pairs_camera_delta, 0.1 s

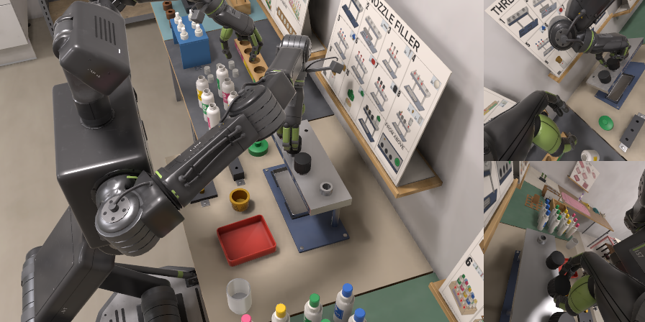R 129 -55 1299, 7 68 73, -25 72 -65, 34, tips 14 22 124, 24 71 126, 6 70 126, -10 43 55, -22 42 51. L -3 -286 1391, 5 67 74, -100 -3 9, 46, tips 16 -16 124, 24 -77 126, 6 -77 125, -10 -40 66, -21 -39 60. Base. Camera 1151, -5 -67 -74

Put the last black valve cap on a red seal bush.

R: position x=+1 y=+0 z=+0 rotation rx=+0.3 ry=-0.9 rz=+0.4 grip=+5 thumb thumb_x=+0 thumb_y=-3 thumb_z=+0 index index_x=+0 index_y=+4 index_z=+0 middle middle_x=+0 middle_y=+3 middle_z=+0 ring ring_x=+0 ring_y=+0 ring_z=+0 little little_x=+0 little_y=+0 little_z=+0 | L: position x=+0 y=+0 z=+0 grip=+1 thumb thumb_x=+0 thumb_y=+0 thumb_z=+0 index index_x=+0 index_y=+0 index_z=+0 middle middle_x=+0 middle_y=+0 middle_z=+0 ring ring_x=+0 ring_y=+0 ring_z=+0 little little_x=+0 little_y=+0 little_z=+0 | base forward=+0 left=+0 turn_left=+0.0
